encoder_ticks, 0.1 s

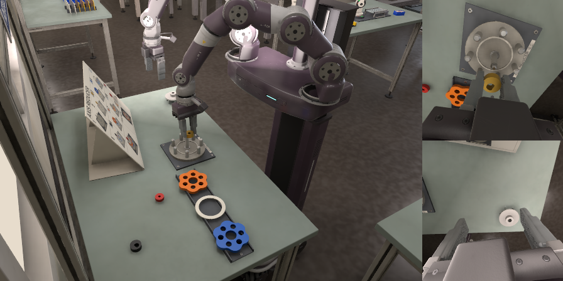R joints 43 19 26 104 0 31 -43, 322 -433 203, 0 0 -100, 0 -100 0, 94. L joints -46 48 18 83 -8 35 -41, 375 -108 106, 1 10 -99, -100 6 0, 31. Torso joints 801. Base. Camera 899 687 804, -49 -62 -61, -79 61 2
2536,2263,2347,3232,2047,2399,1561,94,1530,2593,2254,2994,1959,2442,1577,31,801,0,0,2048

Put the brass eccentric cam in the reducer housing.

2536,2262,2347,3232,2047,2399,1561,94,1532,2590,2255,2992,2015,2420,1625,0,801,0,0,2048
